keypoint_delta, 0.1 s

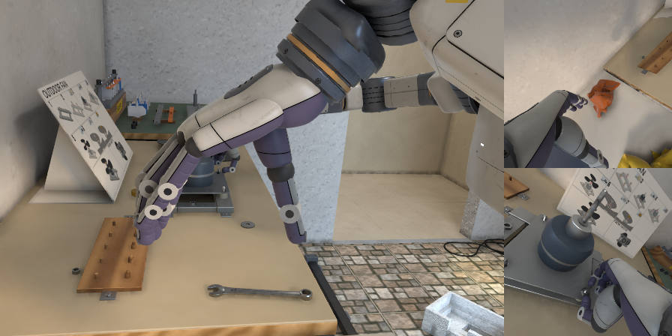R -69 384 1130, -4 100 0, -100 -4 7, 9, tips 18 31 106, 17 66 109, 6 43 74, -10 40 66, -22 39 59. L -12 156 327, 0 100 0, 100 0 -5, 96, tips 15 12 123, 21 -106 124, 4 -106 125, -13 -107 122, -28 -104 102. Base. Camera 414, 2 31 95, 100 -6 0

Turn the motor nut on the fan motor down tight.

R503500497495500500504500500t500500500i500497499m500500500r500500500l500500499 L501500498499501500499500500 B500500500
